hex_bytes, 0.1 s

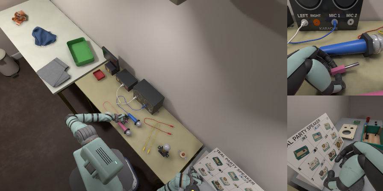R 419 1171 73, 42 69 59, 70 17 -69, 13, tips 14 21 90, 14 58 92, 5 36 63. L -67 1464 523, 56 73 -40, -50 -9 -86, 6, tips 14 -24 90, 15 -49 91, 6 -37 61. Base. Camera 1464, 5 88 48, 100 -6 0

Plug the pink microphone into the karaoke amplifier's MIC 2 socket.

800800800800800800D40800800800800800800800800800800800800800800800FFF8008008007FF8117F7800800800800800800
